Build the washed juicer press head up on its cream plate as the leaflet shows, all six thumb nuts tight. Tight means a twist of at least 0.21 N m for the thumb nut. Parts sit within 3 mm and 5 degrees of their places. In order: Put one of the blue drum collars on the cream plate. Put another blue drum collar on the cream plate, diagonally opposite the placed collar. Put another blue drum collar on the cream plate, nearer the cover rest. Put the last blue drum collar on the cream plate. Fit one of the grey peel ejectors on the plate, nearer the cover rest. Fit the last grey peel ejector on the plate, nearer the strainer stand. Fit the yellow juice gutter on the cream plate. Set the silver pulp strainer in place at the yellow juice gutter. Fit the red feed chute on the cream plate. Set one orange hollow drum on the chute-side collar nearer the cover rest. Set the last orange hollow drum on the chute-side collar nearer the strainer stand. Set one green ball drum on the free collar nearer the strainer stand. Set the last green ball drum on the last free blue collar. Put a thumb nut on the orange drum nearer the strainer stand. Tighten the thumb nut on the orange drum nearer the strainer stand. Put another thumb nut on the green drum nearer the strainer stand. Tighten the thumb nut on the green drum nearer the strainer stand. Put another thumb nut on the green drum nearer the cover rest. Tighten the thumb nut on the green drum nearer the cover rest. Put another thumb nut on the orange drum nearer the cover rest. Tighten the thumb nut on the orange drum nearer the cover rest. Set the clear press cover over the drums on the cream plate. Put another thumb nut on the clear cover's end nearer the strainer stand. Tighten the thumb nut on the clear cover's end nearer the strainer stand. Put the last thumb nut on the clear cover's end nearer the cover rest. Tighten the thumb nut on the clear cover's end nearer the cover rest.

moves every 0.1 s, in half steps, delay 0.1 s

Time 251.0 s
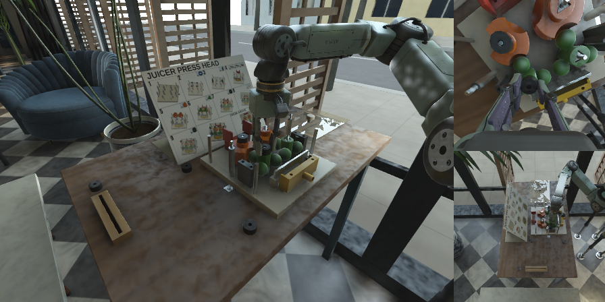C533 R527580375500600500600500509029e613523403

R498500501501610502500e503492497
R498500501501610502500e501504502
R498500501501610502500e502498499
R499500503503610501500e501504502
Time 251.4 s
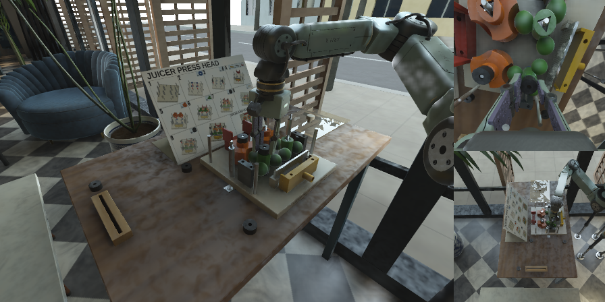C533 R527580374500600500574500433029e613520402

R499500503503610501500e502498499
R499500503503610501500e501504502
R499500503503608501500e499496498
R499500503503608501500e498502501
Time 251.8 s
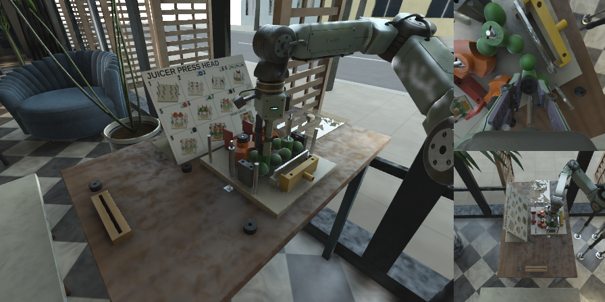C533 R527580374500600500502500400029e613521402

R499500503503610501500e501494497
R501500502502610499500e498502501
R501500502502612499500e499496498
R501498502502608499500e496502502
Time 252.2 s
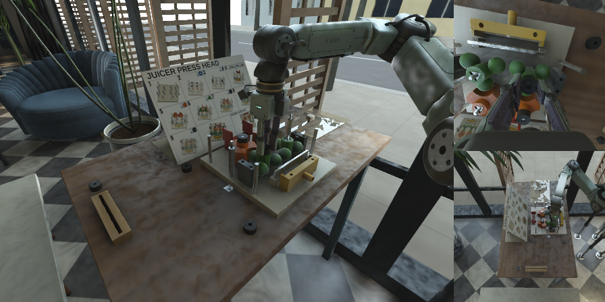C533 R527580374500600500427499431029e613521402

R501498502502608499500e499494498
R501498502502612499500e499494498
R501498502502610499500e498492496
R501498502501608497500e496498500
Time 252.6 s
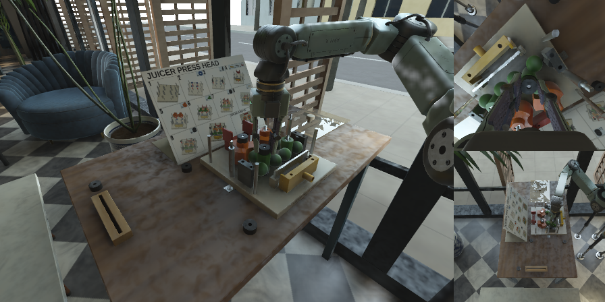C533 R527580375500600500400500506029e613521402

R501498502501610497500e496496500
R501498502501606497500
R502498499500580500500
R502498499500552500500
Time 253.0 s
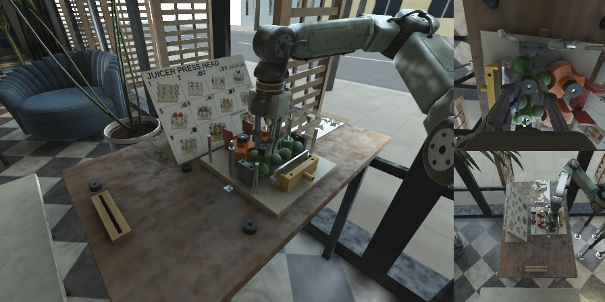C533 R527580375500600500433500575029e613519401

R500498500499526498500
Re498500501
hold
hold
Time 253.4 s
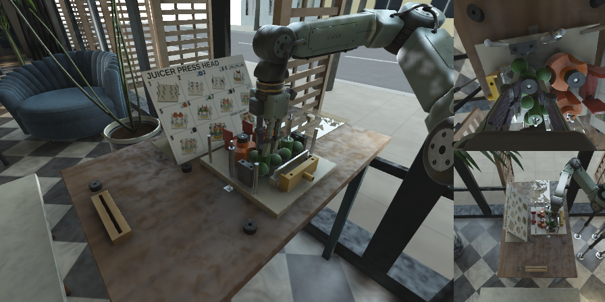C533 R527580375500600500447500585029e614516400

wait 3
R500496500
hold
hold
R500496500500500500510
hold
hold
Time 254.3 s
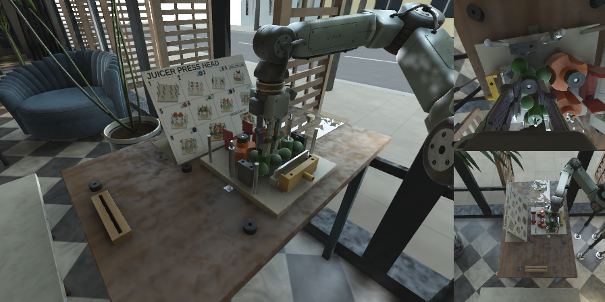C533 R527580375500600500447500585031e614516400

hold
hold
hold
R502500499500490500500
R500500500500476500500
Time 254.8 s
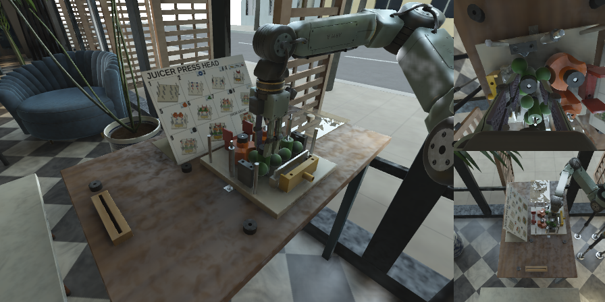C533 R527580375500600500447500585039e614516400

R500500500500448500500
R500500500499416498500
R500502500499396498500e490544518
R500502500500390500500
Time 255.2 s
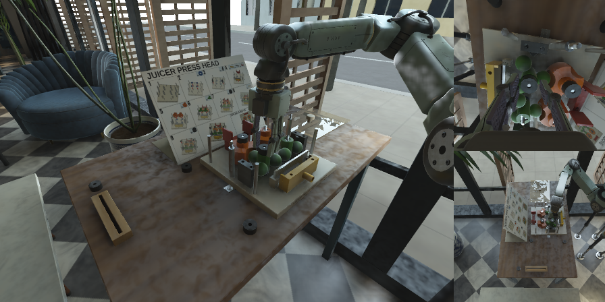C533 R527579375500600500419500558039e613520402

R500500500500390500500e491546515
R500500500500392500500
R499500498500390500500
R500500500500390500500e495512503
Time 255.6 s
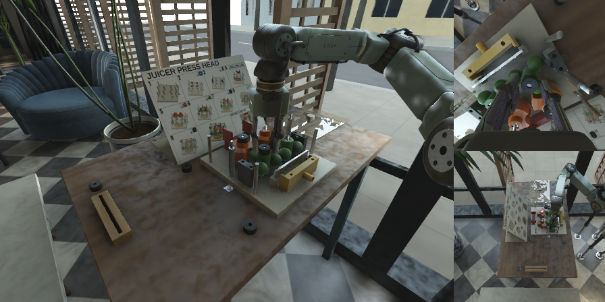C533 R527580375500600500402500480039e611530405

R500500500500388500500e498504501
R500500500500392500500e498504501
R500500500500392500500e499496498
R500500500500388500500
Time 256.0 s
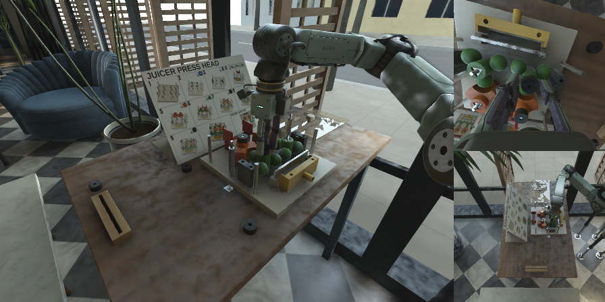C533 R527580375500600500448500414039e611533406

R500500500500390500500e502496499
R500500500500390500500
R500500500500388500500e500502500
R500500500500390500500e502498499
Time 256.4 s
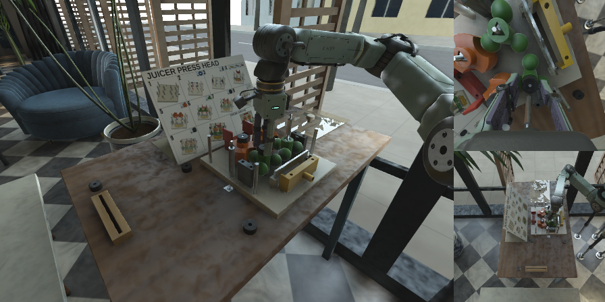C533 R527580375500600500529500404039e611533406

R500500500500390500500e498504501
R500500500500390500500e499494498
R500500500500390500500
R500500500500390500500e499494498
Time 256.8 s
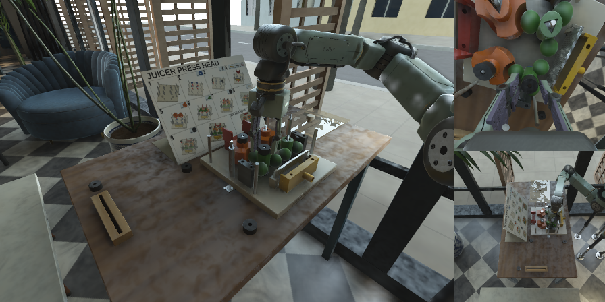C533 R527580375500600500591500458039e611533406

R500500500500392500500e499494498
R500500500502390499500e497496499
R500500500500388500500e499496498
R500500500499390498500
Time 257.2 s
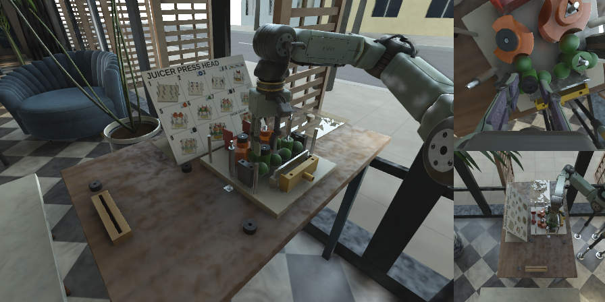C533 R527580375500600500592500539039e611533406

R500500500500408500500e501490497
R500502500500434500500
R503500501500462500500
R500502500500484500500
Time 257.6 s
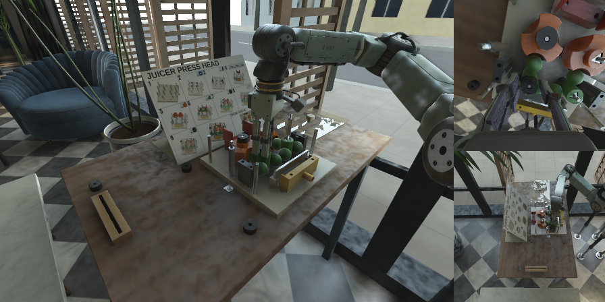C533 R527580375500600500548500588039e611531405

hold
hold
R500498500500500500481
hold
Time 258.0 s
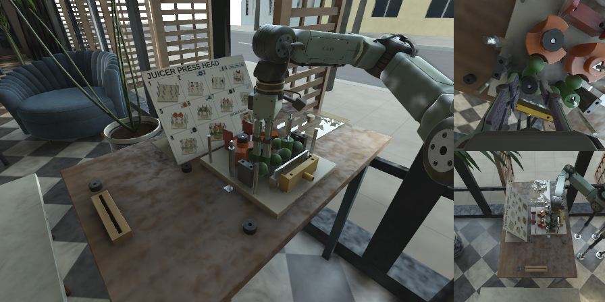C533 R527580375500600500542500591039e611532406

R500500500
hold
hold
hold
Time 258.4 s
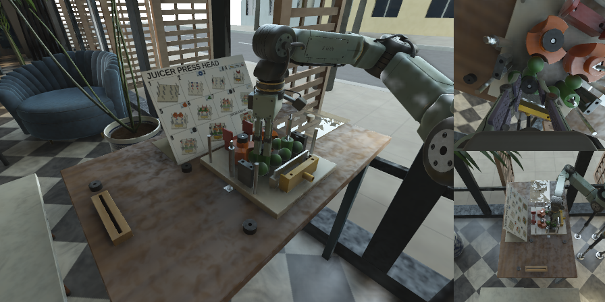C533 R527580375500600500542500591030e611532406

hold
hold
R500500500500510500500
R500500500500526500500
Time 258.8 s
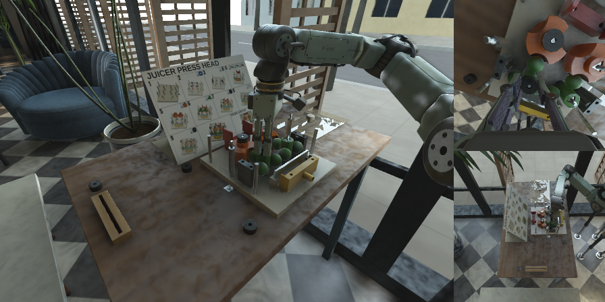C533 R527580375500600500542500591030e611532406

R500500500500550500500e506474493
R500500500500578500500
R500500500500596500500
R500500500500602500500
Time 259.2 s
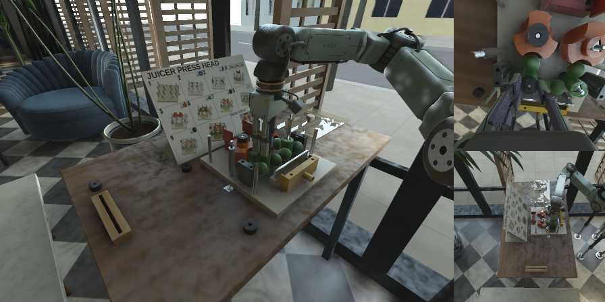C533 R527580375500600500572500570030e612528404

R500500500500604500500
R500500500500606500500e504482494
R500500500500604500500e501492497
R500500500500602500500e498504501
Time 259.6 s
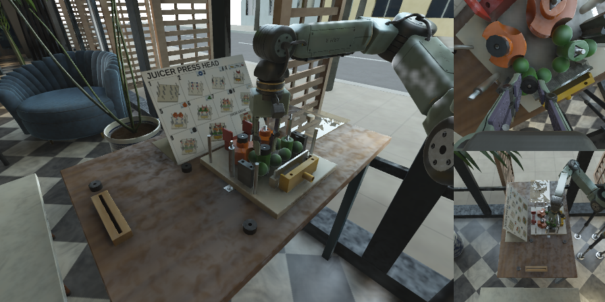C533 R527580375500600500600500499030e613521402

R500500500500604500500e500502500
R500500500502602499500e499494498
R498500501502602499500e498498501
R498500501500602500500e496504502
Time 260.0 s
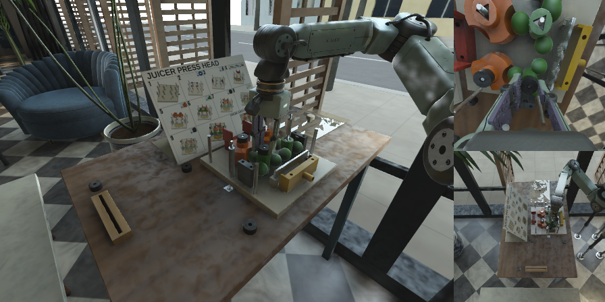C533 R527580375500600500570500429030e613520402

R498500501501602502500e501504502
R498500501501604502500e503492497
R498500501501604502500e500500500
R498500501500604500500e500498500
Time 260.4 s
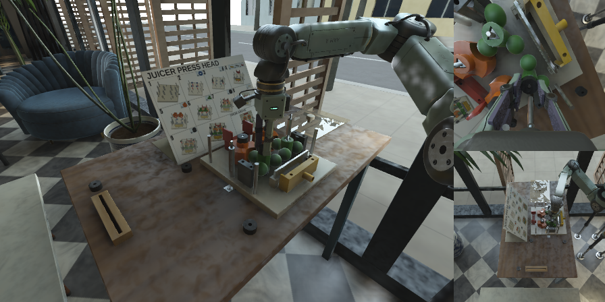C533 R527580374500600500501500400030e613520402

R498500501502606499500e497506503
R498500501502604499500
R499500503501602502500e499500498
R501500502501606502500e502500499
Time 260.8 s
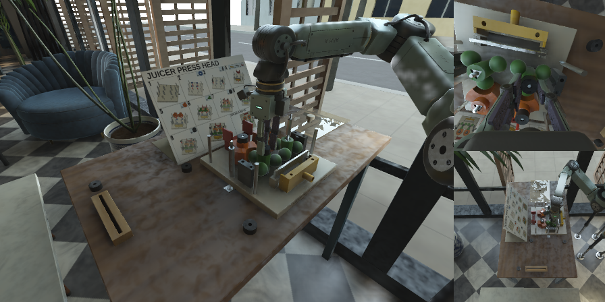C533 R527580374501600500431501428030e613520402

R502500499500604500500e502498499
R501500497500606500500e497498499
R501500497500592500500
R501500497500566500500e497488495
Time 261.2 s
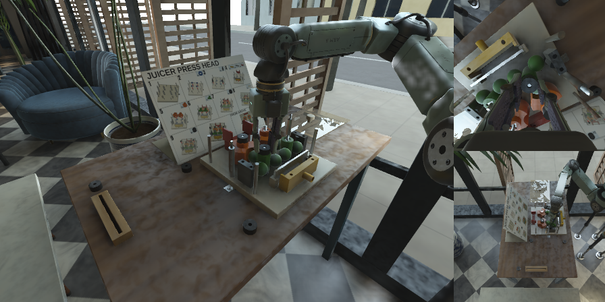C533 R527580375500600500400500497029e613521402

R500500500500540500500e498504501
R501500502500518500500
hold
hold
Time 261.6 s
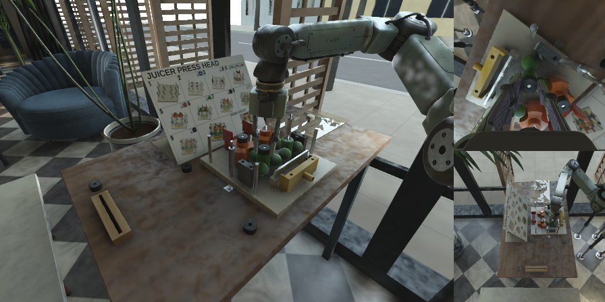C533 R527580375500600500404500529029e613520402

R501500502500518500500
R501500502500532500500
R502500499502538499500
R502500499502536499500
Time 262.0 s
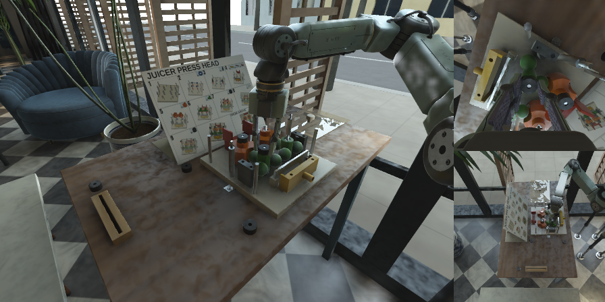C533 R527580375500600500408500539030e613519401

R500500500499522498500e497496499
R499500498497510499500
hold
R499498498500502500500
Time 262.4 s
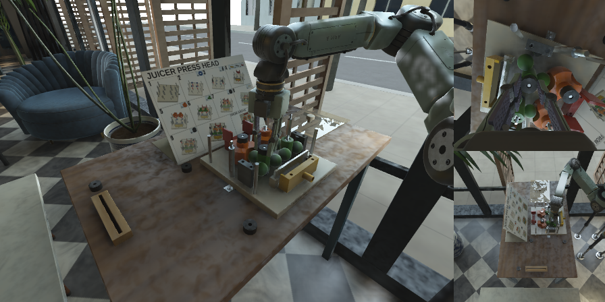C533 R527580375500600500416500554029e613517401

R499498498500502500515
hold
hold
hold
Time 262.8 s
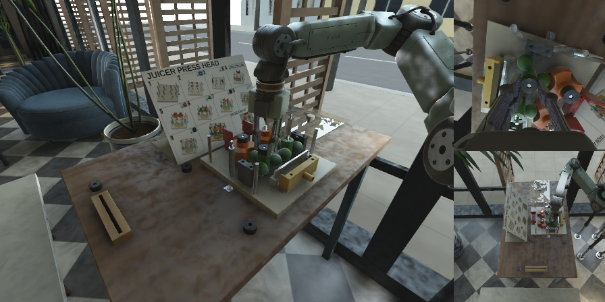C533 R527580375500600500416500555034e613517400

hold
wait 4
R500502500
hold
R500502500
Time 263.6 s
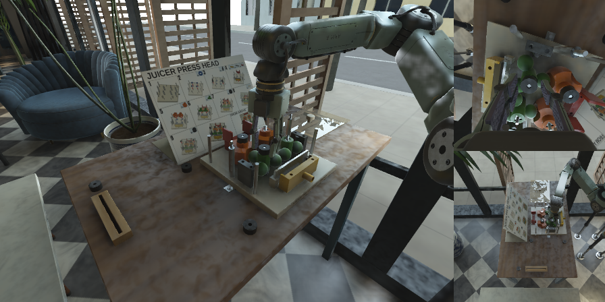C533 R527580375500600500417500555044e613517400

hold
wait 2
R500486500
R501474497500498500500e500510504
R505464491500492500500e498524510
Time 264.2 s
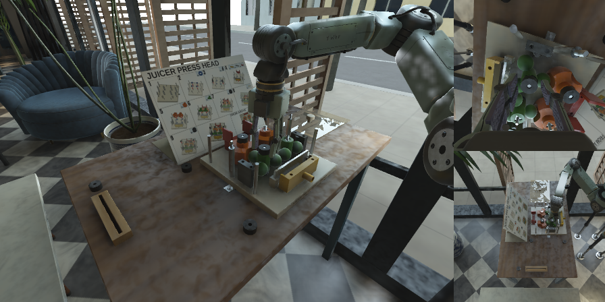C533 R527579375500600500417500555044e613516400

R509464481500482500509e496516506
R517476459500464500500e497508503
R524492436500444500500e492514506
R524510423500432500500e480522509
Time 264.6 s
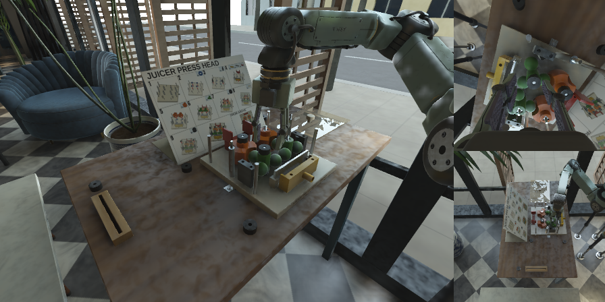C533 R529572370500600500409500542052e613520402

R518522419499426498500e466526513
R506528422499424498500e447526513
R494532424499422498500e429530513
R476536429500426500500
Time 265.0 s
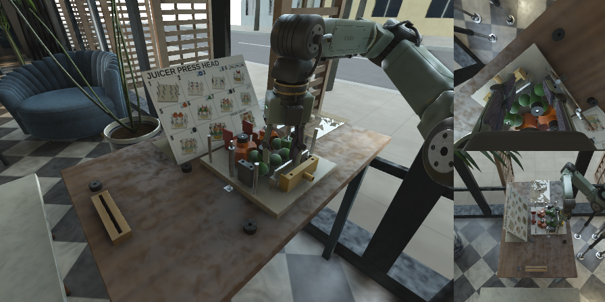C533 R533576353500600501401500488053e606525404

R462540432498424501500
R451540441497428499500
R444542449499432498500
R444542455500440500500
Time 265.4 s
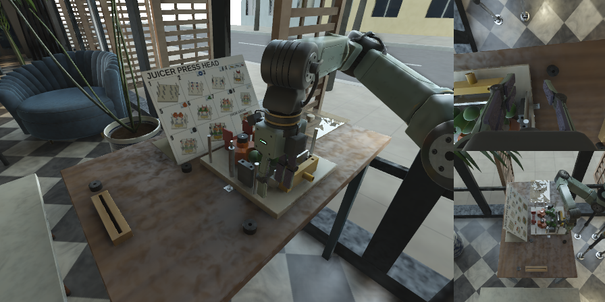C533 R525584338500600500422501437053e586531405

R453538464499454503500
R468532477499468503500e460530494
R479528488498480501500
R489522494498490501500
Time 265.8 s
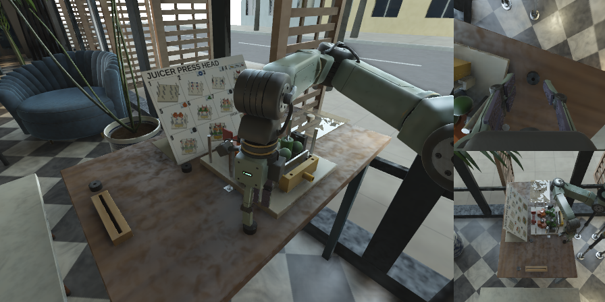C533 R515592330500600501450501413053e570536402

R496514500
R500506500
hold
hold
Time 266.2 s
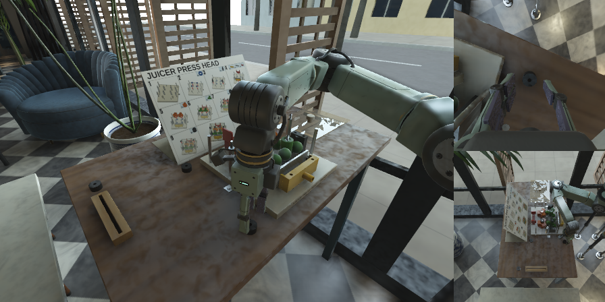C533 R514596330500600500454500411053e568539402

hold
R500504500500502500492
R500510500502504499500
R502518499500506500500
R502520499500508500500
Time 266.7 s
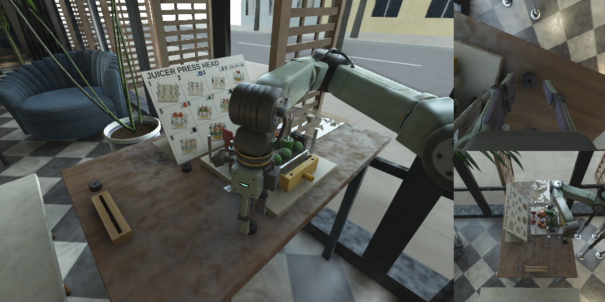C533 R514597330500600500453500412049e568539402

R500522500500508500500
R500520500
R500514500
R500508500
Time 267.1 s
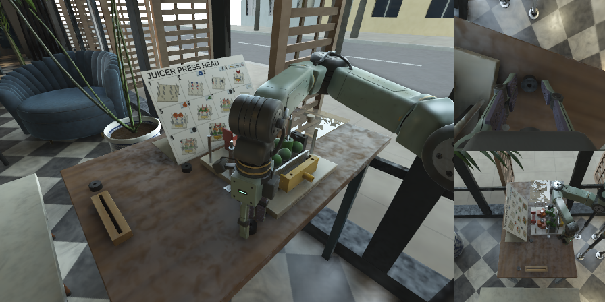C533 R514602330500600500449500414045e568541402

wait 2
R500500500
hold
R500500500500500500475
hold
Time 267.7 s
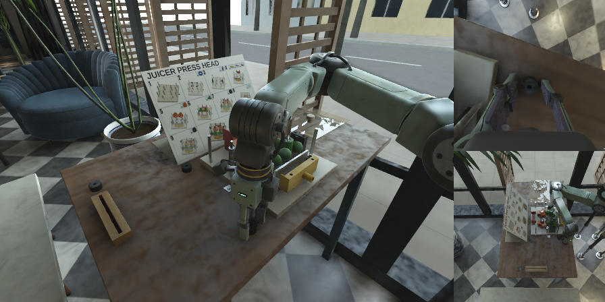C533 R514603330500600500449500414045e568541402

hold
hold
hold
hold
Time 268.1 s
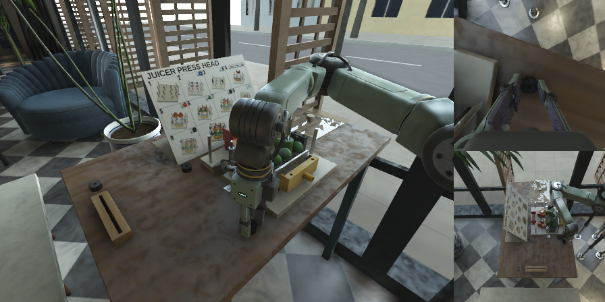C533 R514603330500600500449500414030e568541402

hold
hold
hold
R500496500
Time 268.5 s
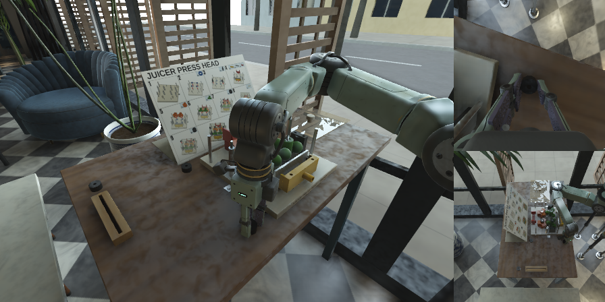C533 R514603330500600500449500414029e568541402

R500490500
R500480500
R500476500
R500480500
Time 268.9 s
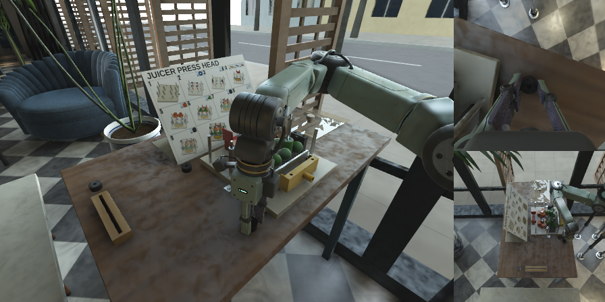C533 R514600329500600500449500414029e568540402

R500486500
hold
hold
hold
R503490503500498500500
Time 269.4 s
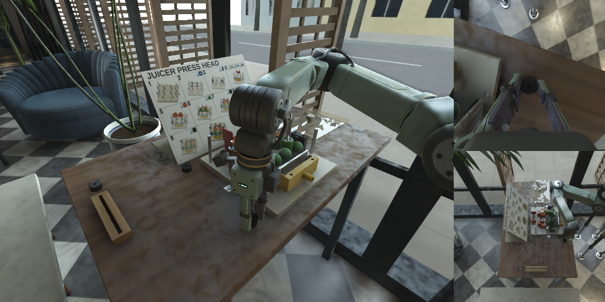C533 R514597330500600500449500414029e568538402

R510476507500490500500
R527464521500470500500
R547460536500452500500e559506519
R560462545500438500500e577520524
